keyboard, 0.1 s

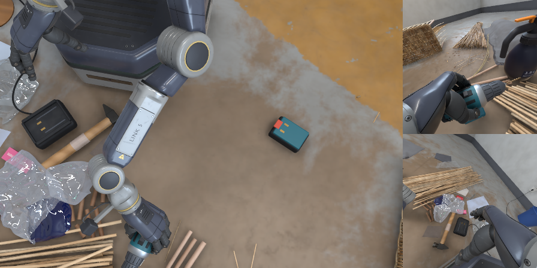R -295 632 333, 10 99 -6, -88 6 -48, 96, tips 15 -12 123, 21 106 124, 4 106 125, -13 107 122, -28 104 102. L -142 888 -27, -19 90 -38, -89 0 45, 47, tips 15 -13 125, 21 -76 125, 4 -75 125, -13 -73 122, -28 -75 110. Camera 1038, 0 96 27, 100 0 0

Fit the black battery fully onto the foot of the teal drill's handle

L> d6 r5 w5 e1 x15
